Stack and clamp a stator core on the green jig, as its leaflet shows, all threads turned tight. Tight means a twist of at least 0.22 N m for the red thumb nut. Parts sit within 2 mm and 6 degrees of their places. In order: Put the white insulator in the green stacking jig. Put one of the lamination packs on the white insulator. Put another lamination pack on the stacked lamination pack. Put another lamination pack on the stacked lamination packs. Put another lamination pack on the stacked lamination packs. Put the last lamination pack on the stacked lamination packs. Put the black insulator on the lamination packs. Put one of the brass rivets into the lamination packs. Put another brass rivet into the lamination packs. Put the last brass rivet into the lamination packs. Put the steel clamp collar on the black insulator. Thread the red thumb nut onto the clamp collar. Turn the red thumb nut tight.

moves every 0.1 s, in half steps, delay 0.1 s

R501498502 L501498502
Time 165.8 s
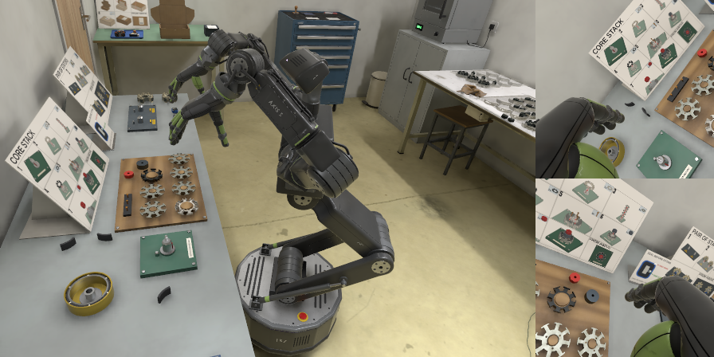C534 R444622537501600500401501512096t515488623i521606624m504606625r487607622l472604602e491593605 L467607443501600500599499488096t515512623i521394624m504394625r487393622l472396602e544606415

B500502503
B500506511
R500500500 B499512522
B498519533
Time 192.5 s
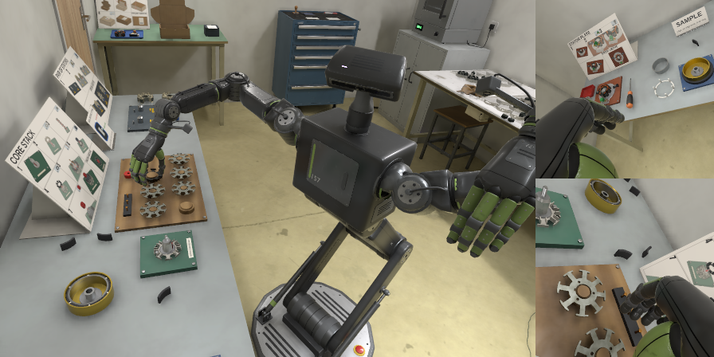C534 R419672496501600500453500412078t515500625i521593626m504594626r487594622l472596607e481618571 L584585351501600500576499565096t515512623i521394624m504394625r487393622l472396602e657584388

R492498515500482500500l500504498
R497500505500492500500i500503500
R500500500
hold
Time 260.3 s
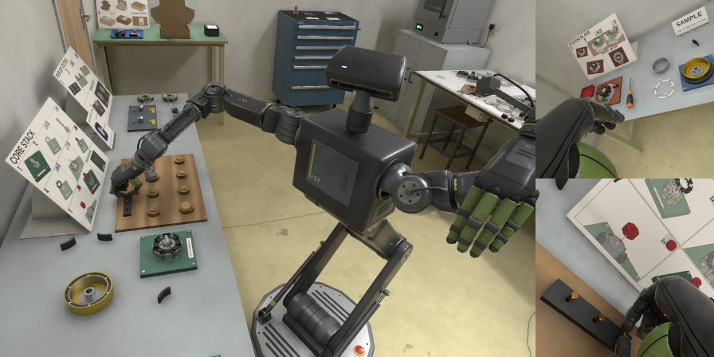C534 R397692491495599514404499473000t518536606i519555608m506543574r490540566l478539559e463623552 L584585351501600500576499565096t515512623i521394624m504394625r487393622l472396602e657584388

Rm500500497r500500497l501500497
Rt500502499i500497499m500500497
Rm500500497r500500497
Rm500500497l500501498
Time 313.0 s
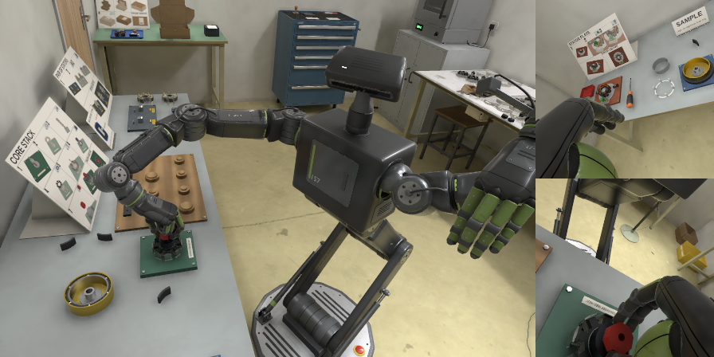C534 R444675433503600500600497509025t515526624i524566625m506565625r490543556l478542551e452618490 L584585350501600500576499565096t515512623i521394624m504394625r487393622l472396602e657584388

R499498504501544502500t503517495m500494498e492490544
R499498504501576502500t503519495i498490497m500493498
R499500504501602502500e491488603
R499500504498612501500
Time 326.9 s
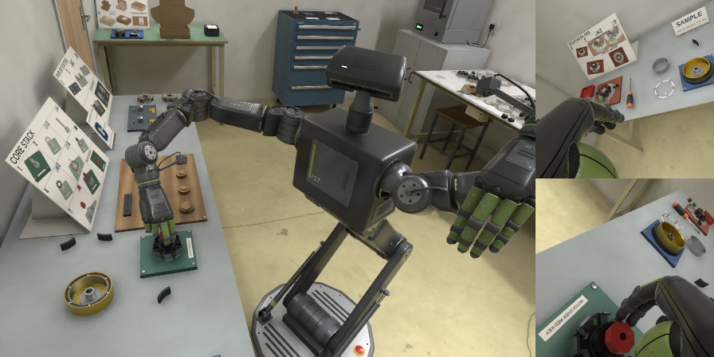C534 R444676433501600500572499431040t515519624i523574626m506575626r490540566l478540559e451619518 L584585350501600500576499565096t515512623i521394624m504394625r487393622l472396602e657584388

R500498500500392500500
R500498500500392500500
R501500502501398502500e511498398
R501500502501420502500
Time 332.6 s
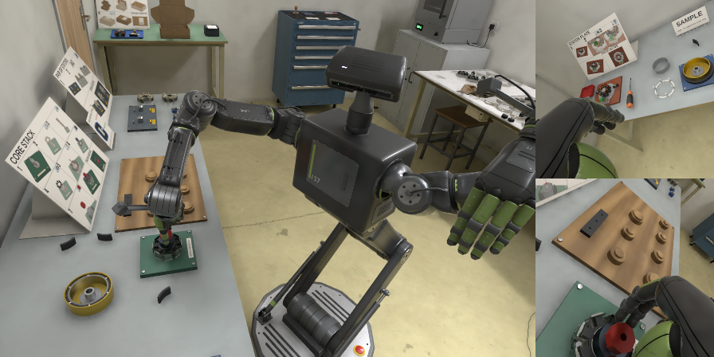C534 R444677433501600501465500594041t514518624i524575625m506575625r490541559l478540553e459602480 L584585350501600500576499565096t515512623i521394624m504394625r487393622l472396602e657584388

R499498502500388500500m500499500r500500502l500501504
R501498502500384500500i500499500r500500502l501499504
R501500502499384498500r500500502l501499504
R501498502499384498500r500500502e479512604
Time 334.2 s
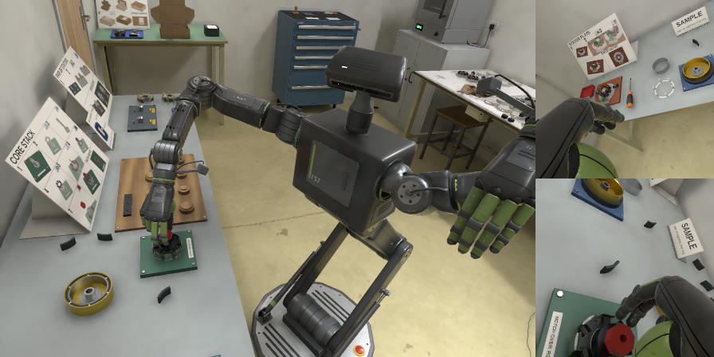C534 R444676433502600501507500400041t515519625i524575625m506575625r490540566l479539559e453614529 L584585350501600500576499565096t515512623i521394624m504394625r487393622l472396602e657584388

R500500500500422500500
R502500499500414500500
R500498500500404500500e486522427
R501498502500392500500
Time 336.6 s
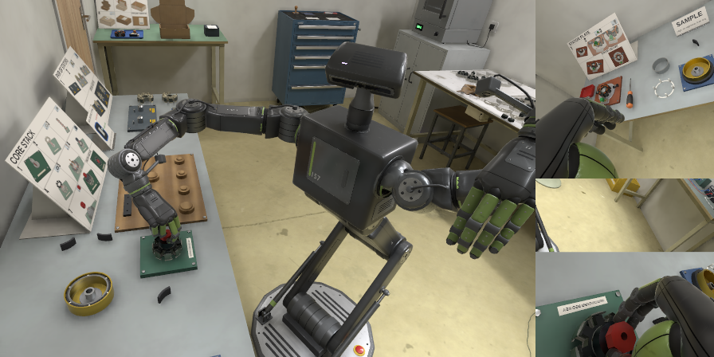C534 R444677433501600501571500430025t515527624i524567625m506568625r490540561l479540555e451621518 L584585350501600500576499565096t515512623i521394624m504394625r487393622l472396602e657584387

R500496500498592501500l500500498e514470567
R500496500498586501500i498492498r500501497l500501498
R500496500498576501500
R500496500498570501500e510466518
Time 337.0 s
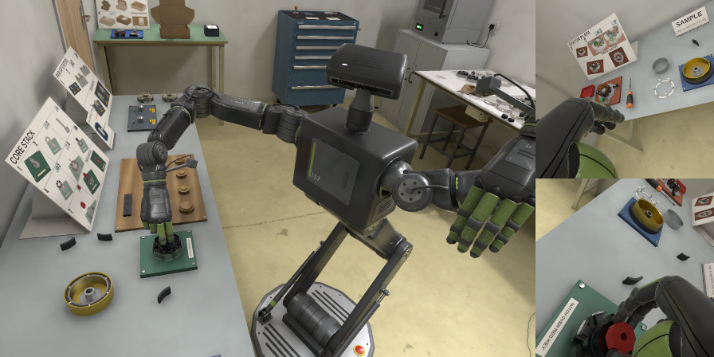C534 R444677433501600500512500401025t515527624i524567625m507568625r490541558l478541553e453615530 L584585350501600500576499565096t515512623i521394624m504394625r487393622l472396602e657583387

R498496501500566500500t502517495r500501498l500501499
R498496501500568500500t502511498i499495499m499493498e501490498
R498496501500570500500r500501499l500501499
R498496501500570500500t501513497i499494499r500501499
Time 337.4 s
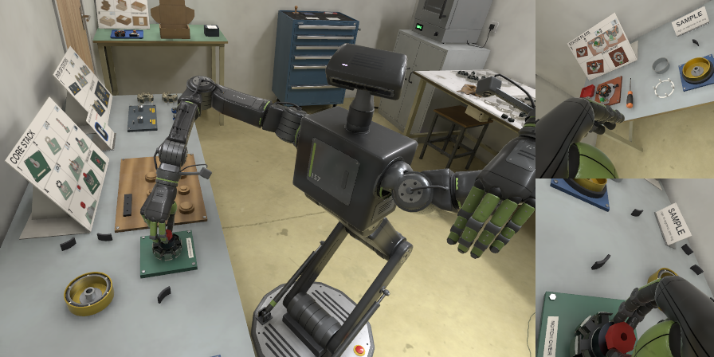C534 R444677433501600500462501407026t515527624i524567625m506568625r490542556l478542551e454611530 L584585350501600500576499565096t515512623i521394624m504394625r487393622l472396602e657583387

R498496501500578500500t501514496m500492497
R498498501500590500500t500512497m500493498
R498498501500600500500t500513497
R498498501500608500500t500515496i499493498m500492497e493486400
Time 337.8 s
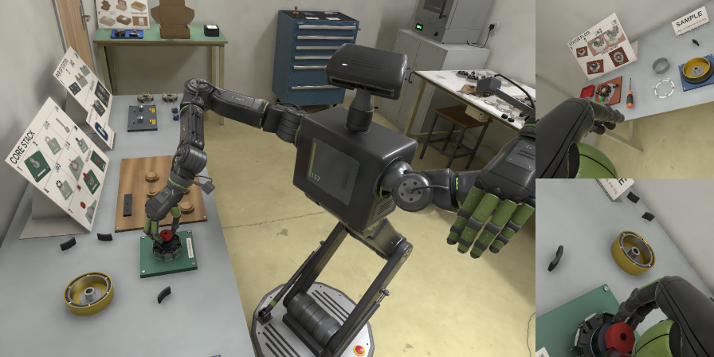C534 R444677433502600500416501446026t516527624i524567625m506568625r490543556l478542551e452611518 L584585350501600500576499565096t515512623i521394624m504394625r487393622l472396602e657583387

R498498501500614500500t501517495i499492498
R499496502500614500500t501518495m500491497e505494392
R499496502502614499500
R499498502502614499500e519488403
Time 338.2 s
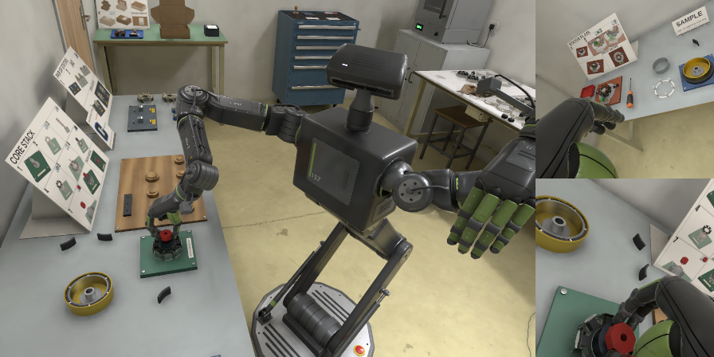C534 R444677433501600499404501526025t515526624i524566625m506567625r490543556l478542551e452610497 L584585350501600500576499565096t515512623i521394624m504394625r487393622l472396602e657583387

R499498502502614499500e527468410
R499496504502614499500e532466419
R499496504500604500500e527480438
R499496502500582500500e520490456
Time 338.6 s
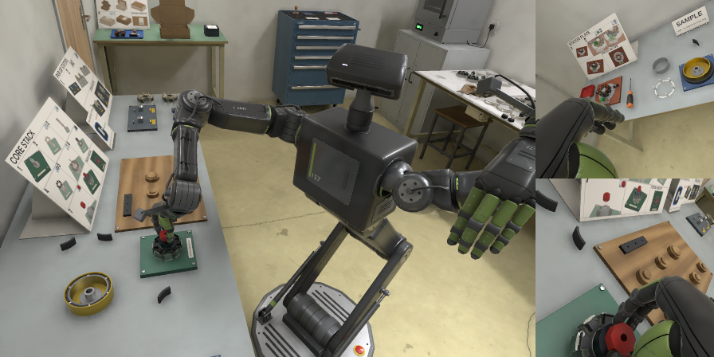C534 R444677433501600501455500590025t514526624i524566625m506567625r490543556l478542551e458604480 L584585350501600500576499565096t515512623i521394624m504394625r487393622l472396602e657583387

R499496502500552500500
R499496502498524501500
hold
Rt504518495m500491496
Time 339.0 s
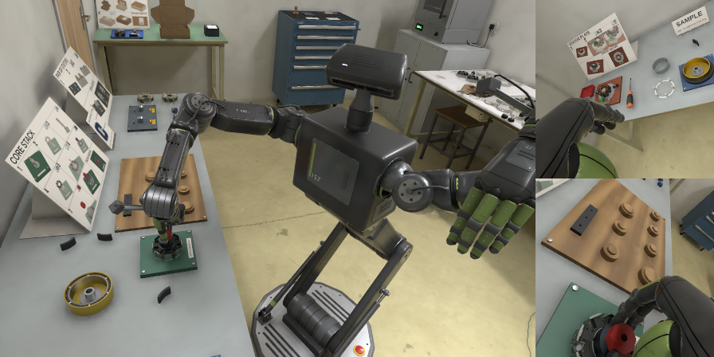C534 R443677433500600500487500599025t514527624i524566625m506568626r490543556l478542551e459605477 L584585350501600500576499565096t515512623i521394624m504394625r487393622l472396602e657583387

hold
hold
R501496504t503515496i499494498m500492497
Rt501506499i499498499m500497499
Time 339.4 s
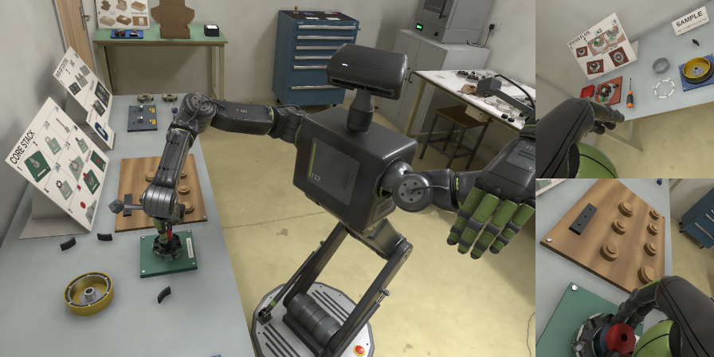C534 R444677433500600500487500599025t515526624i524566625m506568625r490543556l478542551e459604477 L584585350501600500576499565096t515512623i521394624m504394625r487393622l472396602e657583387

Rt499499500i500501500m500501500
R501498502499498498500t499497500i500503500m500503500
R501498502499480498500t500495500i500505500m500505500
R501498502500458500500t500493500i500508500m500507500r500498503l500500502
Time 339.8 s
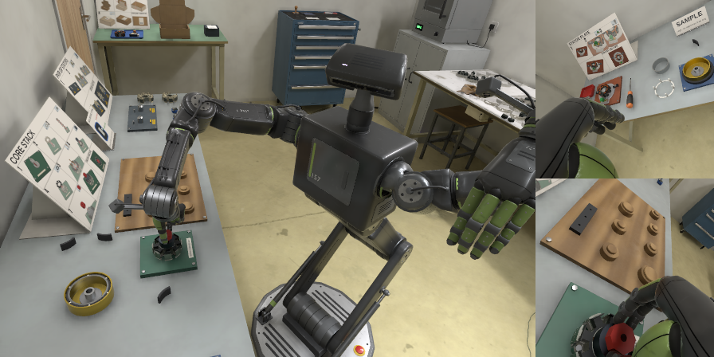C534 R443677433501600500485500599030t514524625i524568625m506570625r490543556l478542551e459604478 L584585350501600500576499565096t515512623i521394624m504394625r487393622l472396602e657583387

R501498504500430500500t500495500i500506500m500505500r500498506l501498505e499474523
R501498502500406500500m500502500r500499505l501497505
R499498502500396500500t501500500r500499503l501498505
R501498502500394500500i499500500r500500502l500500503e489474562
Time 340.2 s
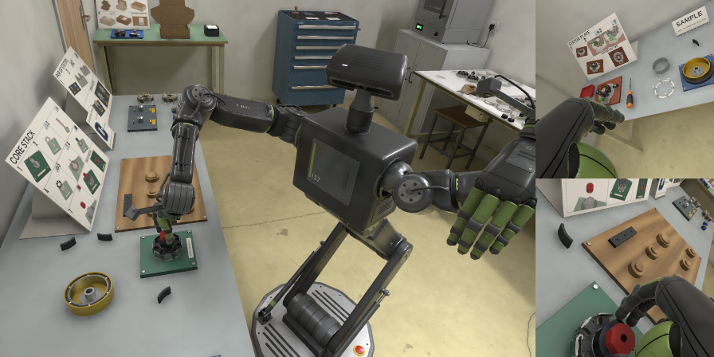C534 R444677433501600500433501574041t514519624i524575625m506575625r490541561l479540556e458599486 L584585350501600500576499565096t515512623i521394624m504394625r487393622l472396602e657583387

R501498504500396500500r500500502l500500502
R501498502500396500500r500500502l500500502e481504589
R501500502500394500500r500500502
R501500502498394501500r500500502
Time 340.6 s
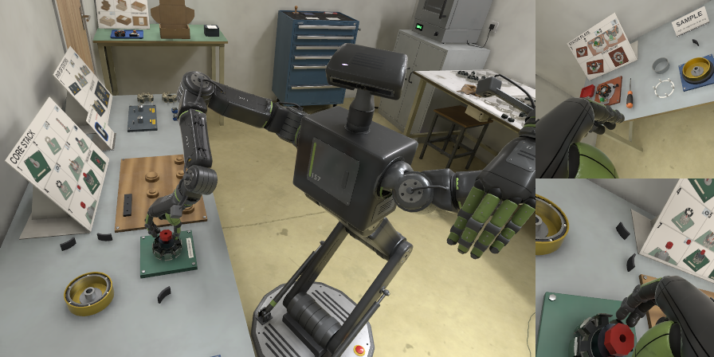C534 R444677433501600501400501504041t515519625i523575625m506575625r490540563l478539559e454598504 L584585350501600500576499565096t515512623i521394624m504394625r487393622l472396602e657583387

R501498502498394499500r500500502e491538611
R499498502499398498500
R497500503500408500500
R499500502498418501500
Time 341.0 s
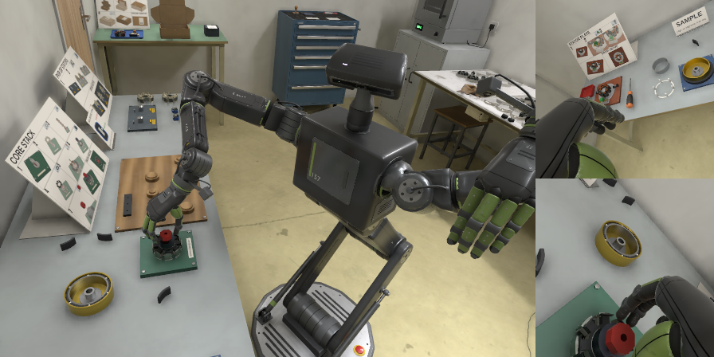C534 R444677433501600501431502427041t515519625i523575625m506575625r490540565l479540559e454605524 L584585351501600500576499565096t515512623i521394624m504394625r487393622l472396602e657583387

R499500502499424498500
R496498501499430498500
R496498499498436499500
R498500501498436499500e495542510
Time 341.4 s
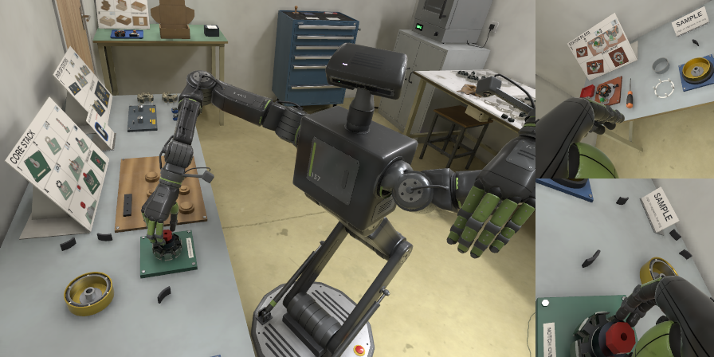C534 R444677433501600501478501402041t515519625i523575625m506575625r490540566l479540559e454607529 L584585350501600500576499565096t515512623i521394624m504394625r487393622l472396602e657583387

R498498501500432500500
R499500502500428500500
R500498500500424500500
R501500502500414500500
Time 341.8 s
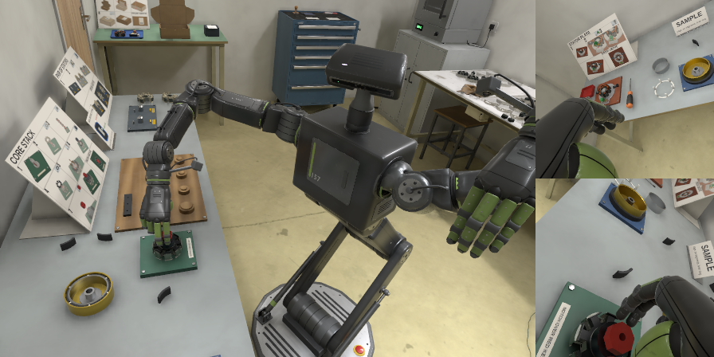C534 R444676433501600501523500403041t515519625i523575625m506575625r490540566l479540559e452616526 L584585350501600500576499565096t515512623i521394624m504394625r487393622l472396602e657583387

R501498502500404500500
R500500500500396500500e490514411
R502500499500394500500
R501498502500394500500
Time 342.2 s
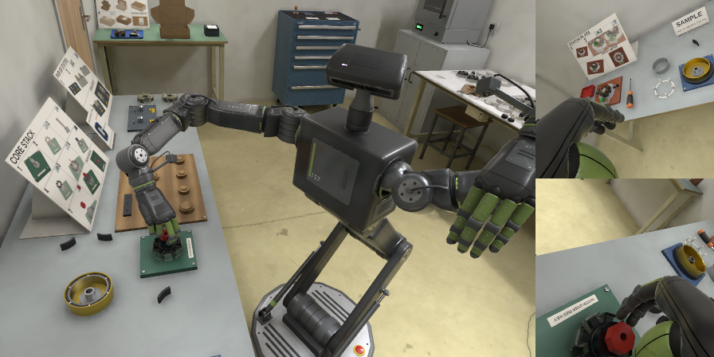C534 R444676433501600500587499451041t515519625i523575625m506575625r490540566l479540559e450620509 L584585350501600500576499565096t515512623i521394624m504394625r487393622l472396602e657584388

R501498502500396500500e508502393
R501498502502414501500
R499498502502442501500
R499500502501468502500
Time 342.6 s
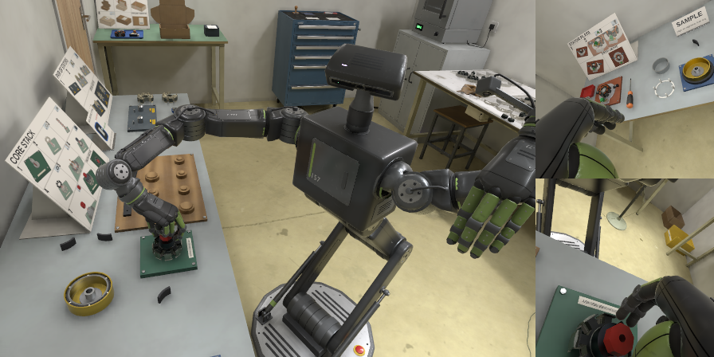C534 R444676433502600500600498508041t515519625i523575625m506575625r490540566l479540559e452621491 L584585350501600500576499565096t515512623i521394624m504394625r487393622l472396602e657583387

hold
hold
hold
Rt500505500i500496500m500495500
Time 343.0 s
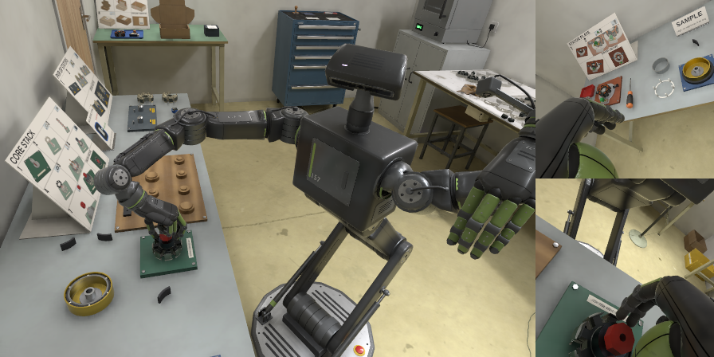C534 R444676433501600500599499517041t515519625i523575625m506575625r490540566l479540559e452621490 L584585350501600500576499565096t515512623i521394624m504394625r487393622l472396602e657583387

R501498502501502502500t500512500i500489500m500488500
R501498502500504500500t500512500i500489500m500488500
R499498502500510500500t500510500i500489500m500493500
R499500502500528500500t500506498i500500499m500499498
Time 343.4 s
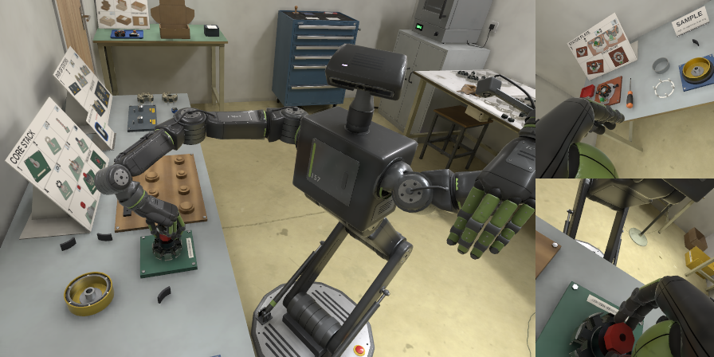C534 R444676433501600500599499513027t515525625i524567626m506567627r490540566l479540559e452621490 L584585350501600500576499565096t515512623i521394624m504394625r487393622l472396602e657583387

R499500502500550500500t501513495i499497498m500495496r500500497l500500498e493494546
R499500502500578500500t503519493i498495497m499492495l501500497
R501498504500598500500t503517495
R501496504498608501500t503518495i499491498m499490497r500500497l501501498e495494610
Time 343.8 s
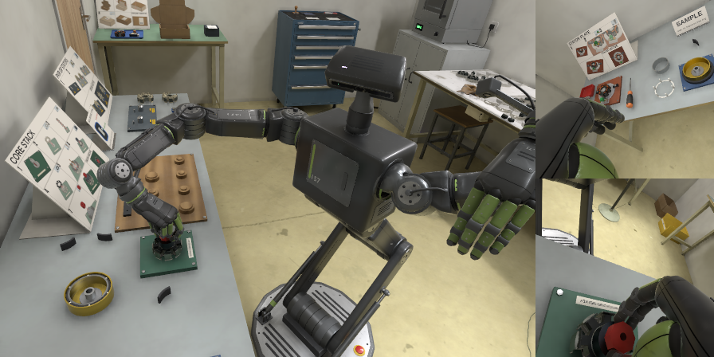C534 R444677433501600501595500469026t515527624i524568625m506568625r490540563l479540557e450621505 L584585350501600500576499565096t515512623i521394624m504394625r487393622l472396602e657584388

R501496502498610501500l500500498
R501498502498604501500r500500497l500500498e511478593
R501498502498596501500r500500497l500500498e514470573
R501496502498586501500e514466552
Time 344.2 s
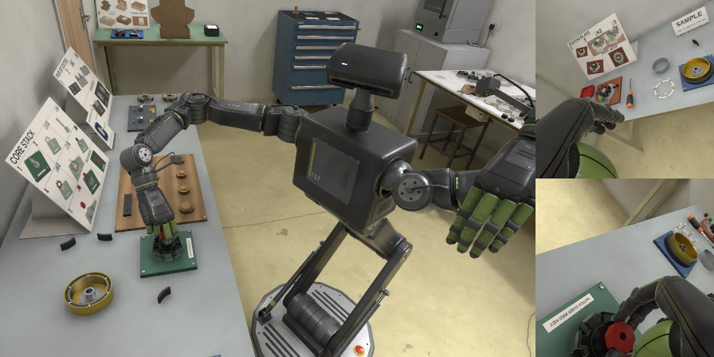C534 R444677433501600501545500411025t515527624i524568625m505567625r491540560l479540555e452616524 L584585350501600500576499565096t515512623i521394624m504394625r487393622l472396602e657583387

R500498500498574501500r500501497l500501498
R500498500498568501500e511462517
R500498500500564500500
R501498502500564500500r499501499l500501498e504490505
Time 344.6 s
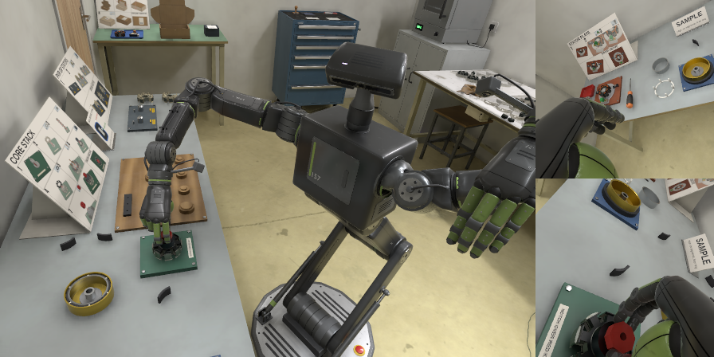C534 R444677433502600500486501401025t515527624i524568625m505567625r491541557l479541552e454609529 L584585350501600500576499565096t515512623i521394624m504394625r487393622l472396602e657583387

R500498500500566500500e497518503
R500498500500568500500e493526492
R500498500500576500500m501491497r500502499
R500498500500586500500
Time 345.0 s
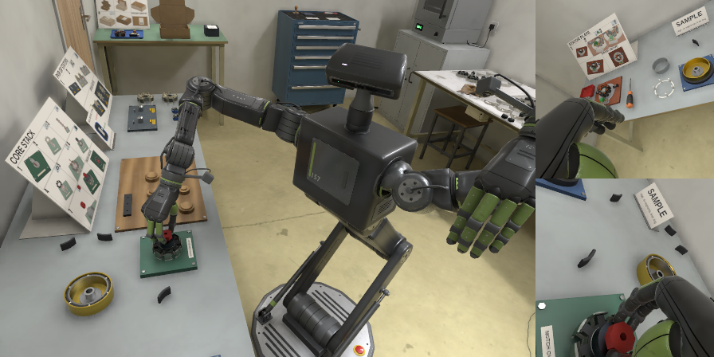C534 R444677433502600500439501421025t515527624i524567625m506567625r490542556l478542551e453612528 L584585351501600500576499565096t515512623i521394624m504394625r487393622l472396602e657583387

R498498501500596500500
R498498501502604499500
R498498501502610499500e494488395
R498498501502612501500
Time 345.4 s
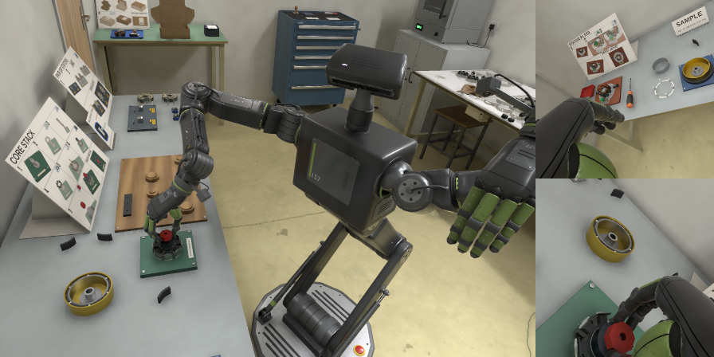C534 R444677433502600500404502474025t515527624i524567625m507567625r490543556l478542551e451611511 L584585350501600500576499565096t515512623i521394624m504394625r487393622l472396602e657583387

R498498501502612501500
R498498501502612499500e514496400
R499498502502602499500e523470410
R499498502500580500500e521470437
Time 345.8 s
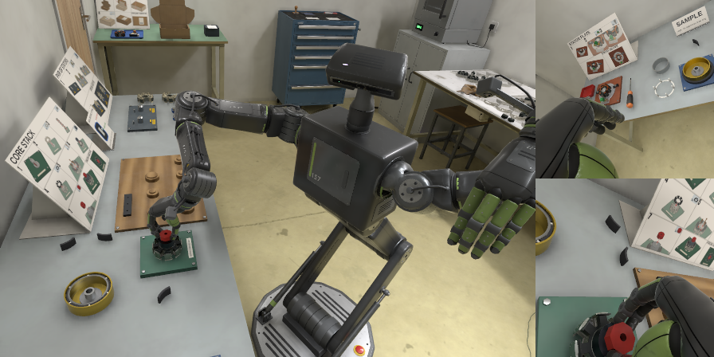C534 R444677433501600500419501559025t514526624i524567625m507567625r490543556l478542551e454608490 L584585350501600500576499565096t515512623i521394624m504394625r487393622l472396602e657583387

R499496502500554500500e515482460
R499496502501526498500
hold
R499498502500502500500t505519495
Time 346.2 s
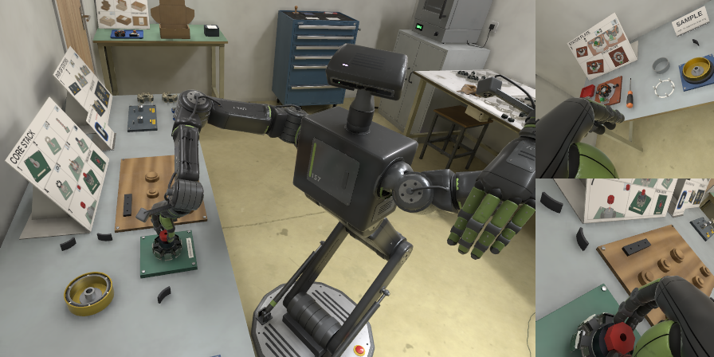C534 R444677433501600500436500577025t514526624i524567625m507567625r490543556l478542551e455606485 L584585350501600500576499565096t515512623i521394624m504394625r487393622l472396602e657583387

hold
hold
hold
Rt503511498i499496499m500495499
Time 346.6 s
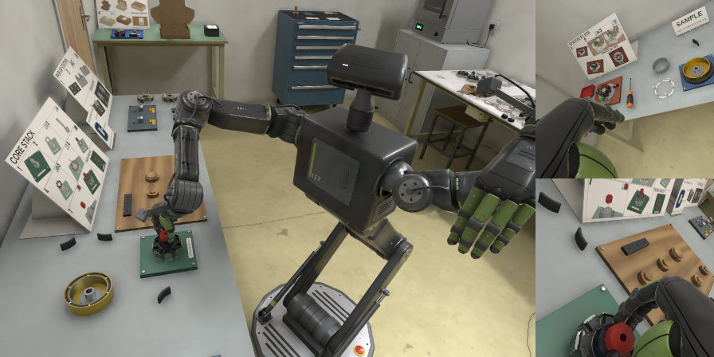C534 R444677433500600500436500577027t514525624i524567625m507568626r490543556l478542551e456606485 L584585350501600500576499565096t515512623i521394624m504394625r487393622l472396602e657583387

Rt500501500i500499500m500499500
Rt500498500i500502500m500502500
R499498502499498498500t500496500i500504500m500504500
R501498502499482498500t501494500i500507500m500507500r500499502l500499501
R501500502501458498500t501494500m500506500r500498504l500499504
R499500502502428499500t501497500r500496505l500499503
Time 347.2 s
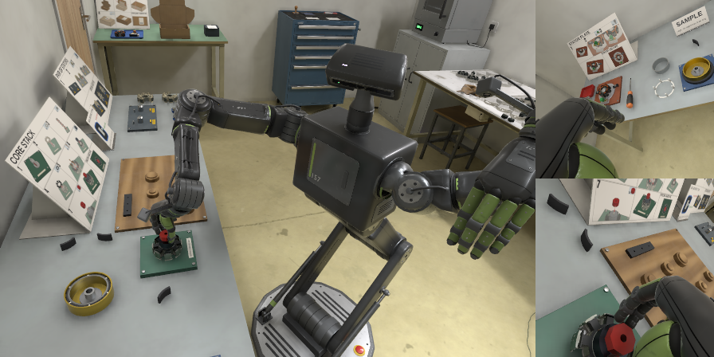C534 R443677433501600500425500566039t514520624i524573625m507574626r490542557l478541552e455605488 L584585350501600500576499565096t515512623i521394624m504394625r487393622l472396602e657583387

R501498504500406500500m500501500r500498506l501498506e490482566
R501498504498394499500r500500504l500500503
R501498502499392498500r500501503l500500503e491496595
R501498502500392500500r500500502l500500502
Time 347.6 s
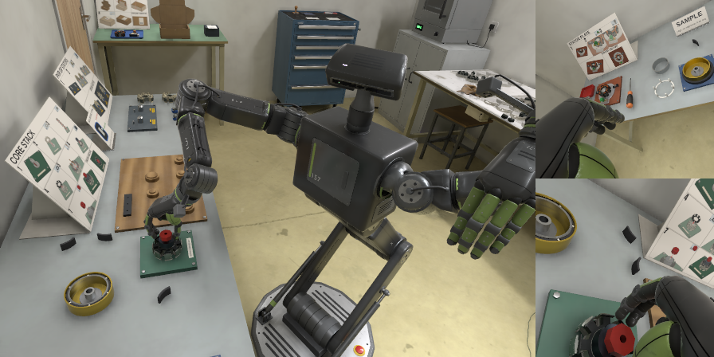C534 R444677433502600501400502497041t515519624i524574625m507575626r490541563l478540557e453603505 L584585350501600500576499565096t515512623i521394624m504394625r487393622l472396602e657583387

R501498502498392501500i499500500r500500502l501499503e501510602
R501500502498396499500r500500502
R501498502499400498500e510508574
R499498502500412500500
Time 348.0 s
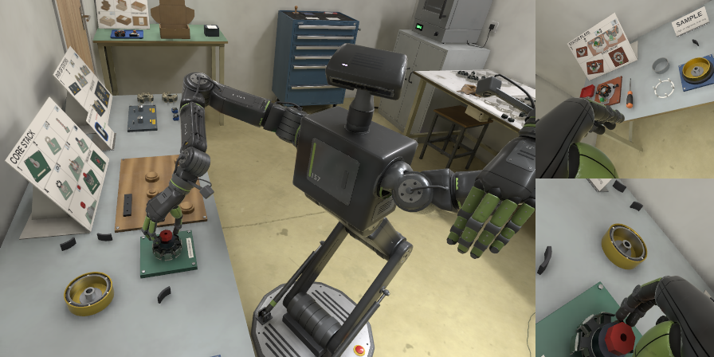C534 R444677433502600501432502427041t515519624i523574625m507575626r490541566l479539560e454605524 L584585350501600500576499565096t515512623i521394624m504394625r487393622l472396602e657583387

R498498501498428499500e507500531
R498500501498436499500
R498498501498438501500
R498498501500436500500e494540508
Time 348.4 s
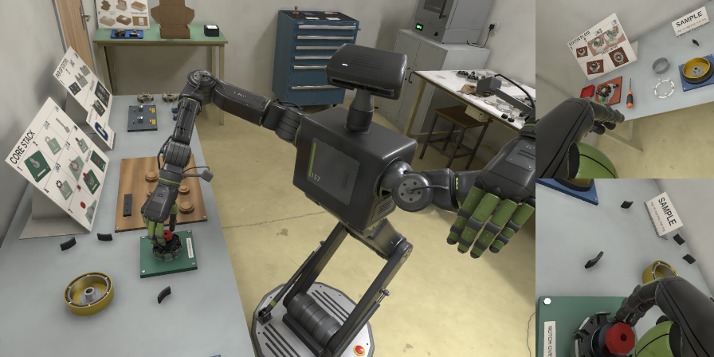C534 R444677433501600501477501403041t515519624i523574625m507575626r490541566l479539560e455606529 L584585350501600500576499565096t515512623i521394624m504394625r487393622l472396602e657583387

R498498501500436500500e490558501
R499500502499434498500e489562491
R501500502499424498500e487568479
R501500502500414500500
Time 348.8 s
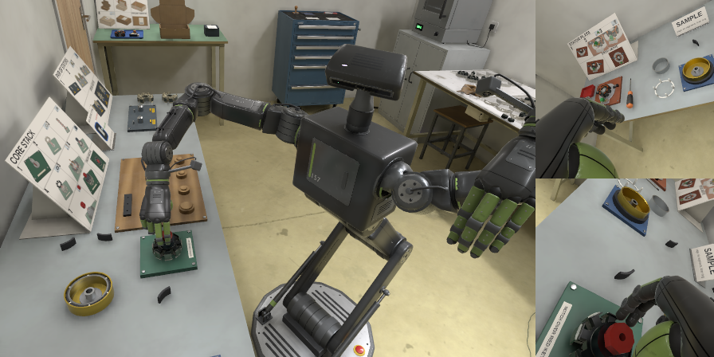C534 R444676433502600501527500404041t515519624i523574625m507575626r490541566l479539560e452620527 L584585351501600500576499565096t515512623i521394624m504394625r487393622l472396602e657583387

R500500500498404501500
R500500500498396501500
R500498500500392500500
R500498500500390500500e500498389
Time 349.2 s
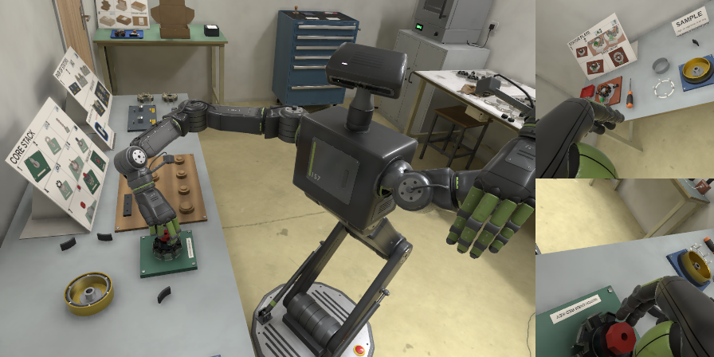C534 R444677433502600500591498458041t515519624i523574625m507575626r490541566l479539560e450625510 L584585350501600500576499565096t515512623i521394624m504394625r487393622l472396602e658583387

R502498499500406500500
R500496500501432502500e507488431
R499496502501460504500
hold
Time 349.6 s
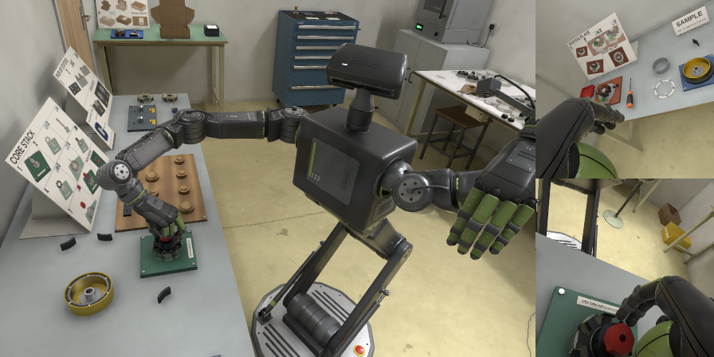C534 R444676433502600500600498499041t515519624i523574625m507575626r490541566l479539560e451624495 L584585350501600500576499565096t515512623i521394624m504394625r487393622l472396602e657583387

R499500504502496501500
hold
Rt500501500m500498500
R501498502500502500500t500512500i500489500m500487500
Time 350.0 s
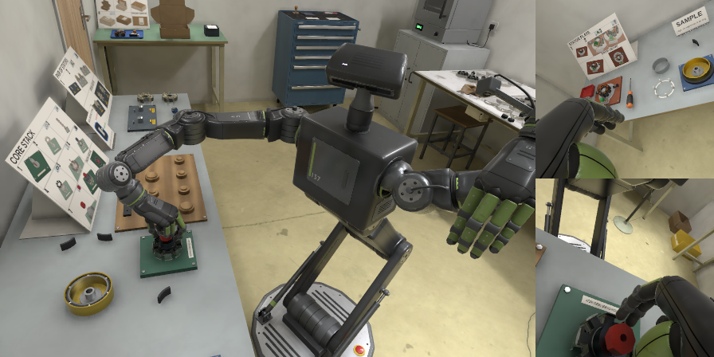C534 R444677433501600501600499501040t515519624i523574625m507575626r490541566l479539560e451624494 L584585350501600500576499565096t515512623i521394624m504394625r487393622l472396602e657583387

hold
R499498502498504501500t500512500i500488500m500488500
R499498502498506501500t501506498i500499499m499496498
R499498502500520500500t502517494i499494497m499491495r500500498l500500498
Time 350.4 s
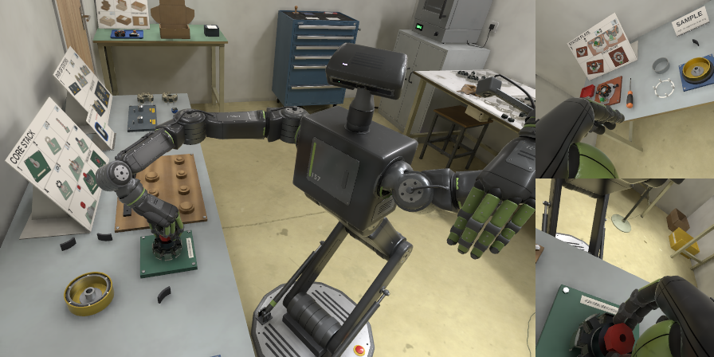C534 R444676433501600500600499498027t514525625i524566626m507567627r490541566l479539560e451624495 L584585350501600500576499565096t515512623i521394624m504394625r487393622l472396602e657583387

R499500502500540500500t503528490i498489496m499486493r500500497
R499498502500562500500t503527491l501500497e492498563
R501496502501584502500t503528490i498488496m499484493r500500497l501501497
R501498502500596500500t503525492i498489497m499485494r500500497e500494596
